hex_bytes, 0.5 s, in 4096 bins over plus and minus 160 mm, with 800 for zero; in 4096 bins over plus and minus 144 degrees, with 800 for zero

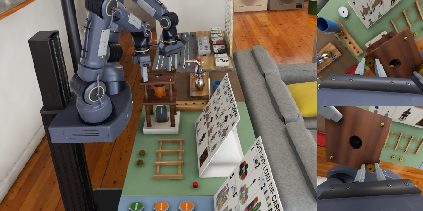R -110 647 1524, 0 100 0, 24 0 -97, 27. L 17 647 1628, 0 100 0, -72 0 -70, 27. Base. Camera 933, -3 46 89, 100 7 0

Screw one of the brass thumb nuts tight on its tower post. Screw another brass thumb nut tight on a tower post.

7FD800803801803B6CD578037FB803801800B68D31800800800
